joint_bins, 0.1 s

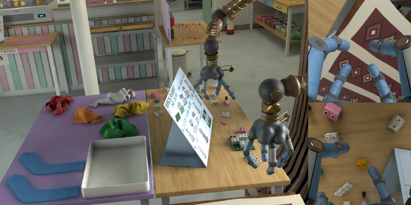R joints 51 57 -117 116 49 -84 35, 475 -112 94, -1 1 -100, 77 64 0, 61, tips 0 -41 179, 146 0 158, 0 40 179, -140 0 163. L joints 102 65 -100 96 63 -83 -10, 449 692 160, 0 0 -100, -99 15 0, 60, tips 0 40 179, 40 0 179, 0 -40 179, -40 0 179. Torso joints 530. Base. Camera 858 1739 909, -2 -91 -41, -99 6 -8

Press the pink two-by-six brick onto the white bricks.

135 134 125 127 131 134 112 80 128 128 128 128 128 128 128 128 128 129 128 129 128 128 128 128 128 128 128 79 128 128 128 128 128 128 128 128 128 128 128 128 128 128 128 128
